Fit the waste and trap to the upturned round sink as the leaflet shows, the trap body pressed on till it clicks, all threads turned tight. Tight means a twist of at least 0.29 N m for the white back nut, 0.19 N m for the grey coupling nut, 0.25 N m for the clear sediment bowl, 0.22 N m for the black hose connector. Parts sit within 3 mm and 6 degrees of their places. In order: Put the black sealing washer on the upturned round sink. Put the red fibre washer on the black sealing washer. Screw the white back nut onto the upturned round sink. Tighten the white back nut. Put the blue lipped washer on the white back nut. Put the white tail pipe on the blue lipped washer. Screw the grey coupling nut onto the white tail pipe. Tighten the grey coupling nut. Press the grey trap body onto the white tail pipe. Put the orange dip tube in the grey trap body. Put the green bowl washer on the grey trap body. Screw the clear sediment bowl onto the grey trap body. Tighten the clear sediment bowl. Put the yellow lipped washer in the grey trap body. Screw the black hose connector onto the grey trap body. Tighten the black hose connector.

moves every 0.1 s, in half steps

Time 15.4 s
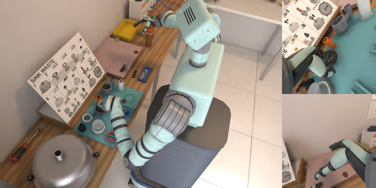C551 R516696536428558462453500588081t513490603i518589604m503590605e628694517 L469760425500600499575499434002t515472590i516452592m505463555e510727340

L482522499
L496510498500500502500
hold
L502502498
hold
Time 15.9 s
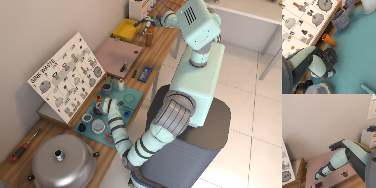C551 R516696536428558462453500588081t513490603i518589604m503590605e628694517 L465764425500600500574500433002t515473590i516452591m505463555e509727340

hold
hold
Lt500497499i500503499
Lt500499500i500501500
Lt500501500i500499500
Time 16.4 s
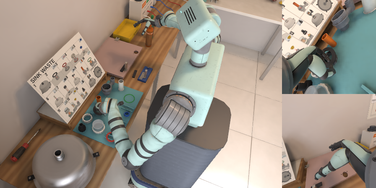C551 R516696536428558462453500588081t513490603i518589604m503590605e628694517 L465764425500600500574500433002t515473591i516453591m505463555e509727340

Lt500501500i500498500
Lt500502500i500497500
Lt500503500i500497500
Lt500506500i499492501m500500501
Lt499505500i498490500m500500504
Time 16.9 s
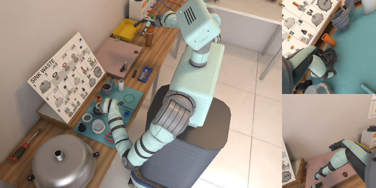C551 R516696536428558462453500588081t513490603i518589604m503590605e628694517 L465764425500600500574500433007t515476590i516449591m505463555e509727340

Lt499503500i498490500m500500505
Li499495500m500500505
Li500500501m500500504
hold
Li500502500m500500502
L500496498
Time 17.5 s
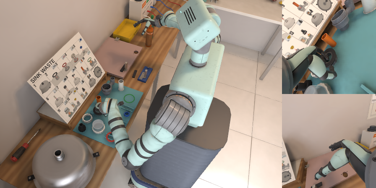C551 R516696536428558462453500588081t513490603i518589604m503590605e628694517 L465764425500600500574500433014t514479590i514442592m505463562e509727340

L500492498
L502484498
L500476498
L496462502
L492450508
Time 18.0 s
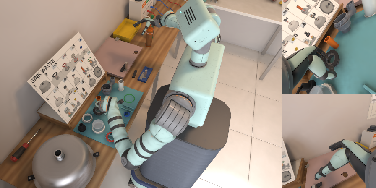C551 R516696536428558462453500588081t513490603i518589604m503590605e628694517 L465759425500600500574500433014t514479590i514442591m505463562e508726341

L481446519
L475452525
L483470515
hold
hold
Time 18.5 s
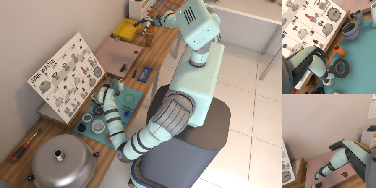C551 R516696536428558462453500588081t513490603i518589604m503590605e628694517 L460750430500600500574500433014t514479590i514442591m505463562e504724347

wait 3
L500498498
hold
hold
Lt500500501i500499502
Lt501505507i500493509m499499510
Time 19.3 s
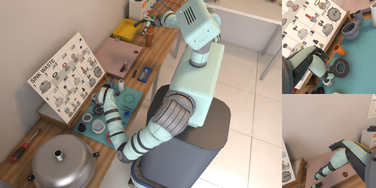C551 R516696536428558462453500588081t513490603i518589604m503590605e628694517 L460750429500600500574500433014t514479591i514441593m505463563e504724347

L500498498t500516513i501481513m499488529
Lt502527512i504474510m499463540
Lt500527506i504479504m501451532
Lt498517501i504489501m501459516
Lt498508499i503495500m501476503
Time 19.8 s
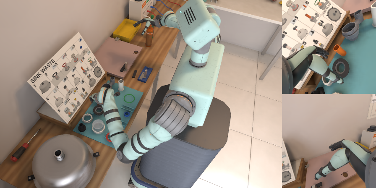C551 R516696536428558462453500588081t513490603i518589604m503590605e628694517 L460750429500600500574500433079t515508604i518413605m505420606e504724347

Lt498502499i502497499
hold
L500506498t500496502i501502501m500501500
L500526498t500486503i500505501m500507500
L502538496t500496501i501500500m500501499
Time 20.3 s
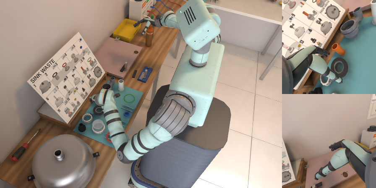C551 R516696536428558462453500588081t513490603i518589604m503590605e628694517 L460754429500600500574500433075t513503605i520416606m505415606e504725346

L502540496t500502499m500500499
L502534498i500497499
L502524498t500504499
L500512498
hold
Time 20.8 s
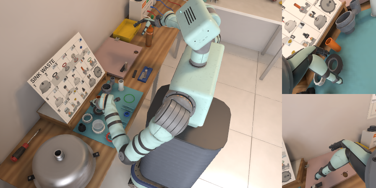C551 R516696536428558462453500588081t513490603i518589604m503590605e628694517 L460762429500600500574500433081t513508604i520413605m505413605e506726345

L500498498
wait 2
Lt500492501i500507501m500506501
hold
Li500506500m500505500
Lt500496500i500504500m500504500
Lt500497500i500503500m500504500
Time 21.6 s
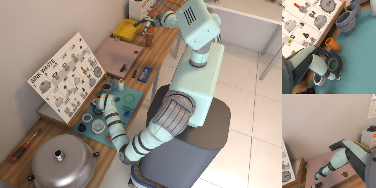C551 R516696536428558462453500588081t513490603i518589604m503590605e628694517 L460762429500600500574500433067t513500605i520421605m505419605e506726345

Lt500497500i500504500m500505500
Lt500501500i500499500m500505500
Lm500505500
Lt500497500i500501500m501500500
Lt500491500i500504500m500501499
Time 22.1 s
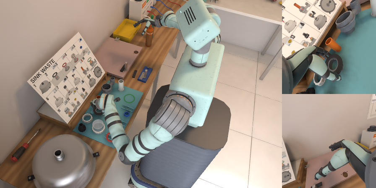C551 R516696536428558462453500588081t513490603i518589604m503590605e628694517 L460762429500600500574500433065t513501605i520421606m505424606e506726345

Lt500489500i500505500
Lm500504499
L502490498i500505500m500505500
L502478498m500506500
L500464498
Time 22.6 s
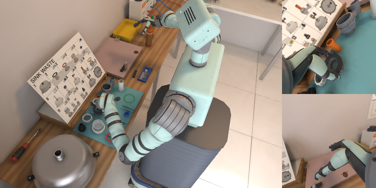C551 R516696536428558462453500588081t513490603i518589604m503590605e628694517 L460761429500600500574500433062t513498604i520423605m505423605e506725345

L500454498
L502460498
L502480498
hold
hold
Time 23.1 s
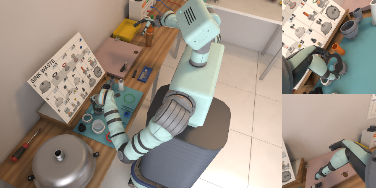C551 R516696536428558462453500588081t513490603i518589604m503590605e628694517 L460753429500600500574500433062t513498604i520423605m505424605e505725346

L488486465502502498500e488490469
L473472433
L464466414502500498500
L463464410504500496500
L463462408
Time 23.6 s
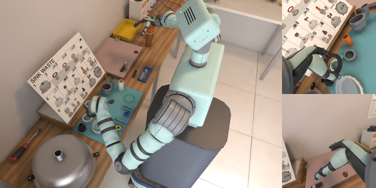C551 R516696535428558462453500588081t513490603i518589604m503590605e628694517 L453746413502600502574500432062t513498604i520423605m505424605e502721332

L463462410502500498500t501491500m500504500
L463462410502500496500
L463462408502498496500
L463464408502498496500
L463464410502500498500
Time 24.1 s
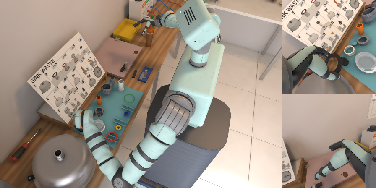C551 R516696536428558462453500588081t513490603i518589604m503590605e628694517 L444737390504600505574500433062t513498604i520423605m505424605e501710312

L463462410502500498500e507462450
L463462408502500496500e508464456
L465464408502500496500
L465464410502500498500
L462470412502500498500
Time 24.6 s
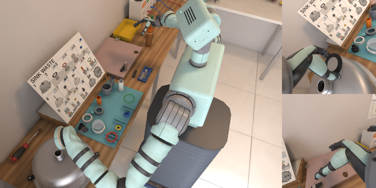C551 R516696535428558462453500588081t513490603i518589604m503590605e628693517 L433727362507599508574500432062t513498604i520423605m505424605e503699300

L464478416502500498500e501478480
L475502437502500498500e504498492
L486524461e508510502
L495518482
L500504494
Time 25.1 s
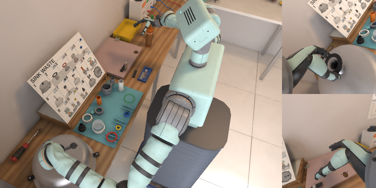C551 R516696535428558462453500588081t513490603i518589604m503590605e628693517 L426728348508599510573500432062t513498604i520423605m505424605e504697298

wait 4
L502496500
hold
L502496500
hold
hold
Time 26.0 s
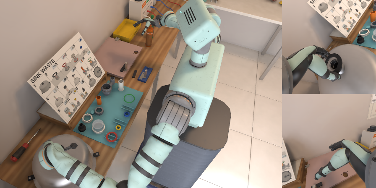C551 R516696535428558462453500588081t513490603i518589604m503590605e628693517 L427728348508599509573500432062t513498604i520423605m505424605e504697298

L502514500
L502528500500498502500
L502524500
L502514500
L504508500
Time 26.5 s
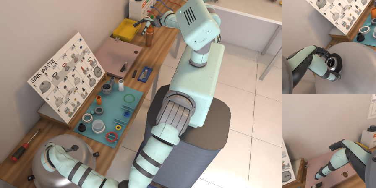C551 R516696535428558462453500588081t513490603i518589604m503590605e628693517 L426733348507599509574501433062t513498604i520423605m505424605e505700299

L504506500
L504504500496500504500
L502504500494500506500
L502504500490500509500
L504506502487500511500
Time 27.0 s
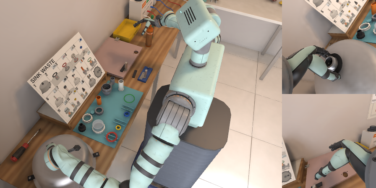C551 R516696535428558462453500588081t513490603i518589604m503590605e628693517 L427736348503600504574501433062t513498604i520423605m505424605e507701299

L504506502492500508500
L502508500
L502510498
L502508498
L502504500
